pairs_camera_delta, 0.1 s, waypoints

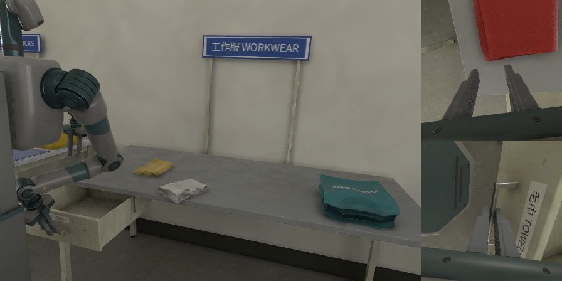R -690 393 1247, 7 81 59, 28 -58 76, 10. L -774 80 1632, -16 96 25, 95 22 -23, 45. Base. Camera 1375, 5 -97 -22

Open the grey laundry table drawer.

R: position x=+1 y=+1 z=-6 rotation rx=-0.7 ry=-0.1 rz=-0.1 grip=-10 | L: position x=+0 y=+0 z=+0 rotation rx=+0.1 ry=+0.1 rz=-0.3 | base forward=+0 left=+0 turn_left=+0.0
